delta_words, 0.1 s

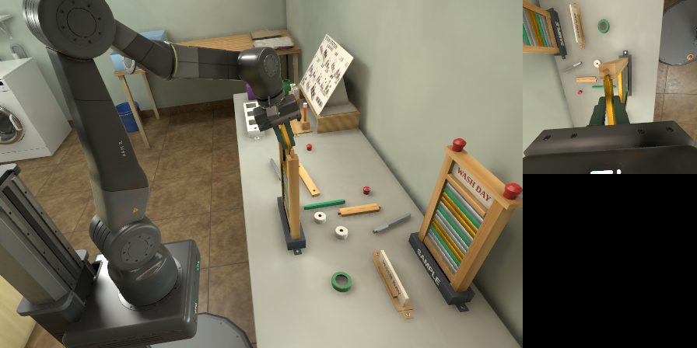R 31 451 701, 25 97 3, -96 25 -11, 14. Base. Camera 814, -6 62 78, 100 9 0

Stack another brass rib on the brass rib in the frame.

R down 8 close 14 B500500500
